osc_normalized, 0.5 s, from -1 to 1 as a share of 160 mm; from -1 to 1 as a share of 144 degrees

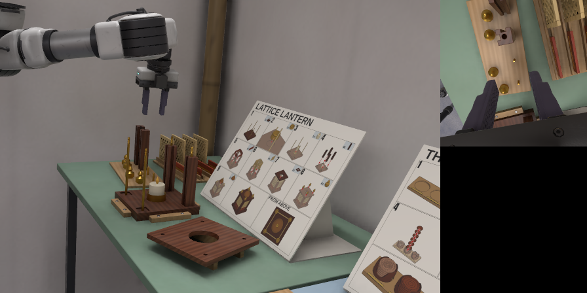R 666 110 202, 0 14 -99, 100 -6 -1, 40. Base. Camera 160 -1197 420, 48 85 -22, 88 -47 9

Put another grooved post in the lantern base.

[0.025, 0.620, -0.165, 0.023, -0.003, -0.012, 0.28, 0.000, 0.000, 0.000]
